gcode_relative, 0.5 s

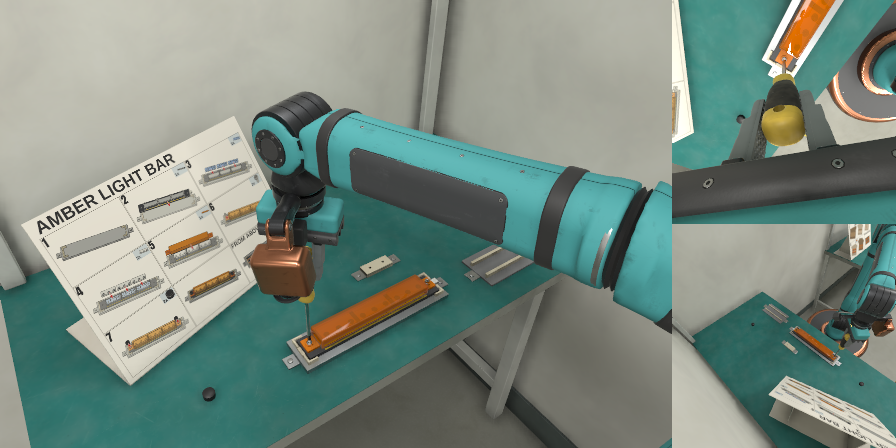R 498 100 201, 1 0 -100, -77 -64 0, 31. Camera 26 399 732, 62 -47 -63, -61 -79 -1

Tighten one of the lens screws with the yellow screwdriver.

G91 G1 X-0.4 Y-0.1 Z-5.8 A0.1 B-0.1 C0.4 S21.6
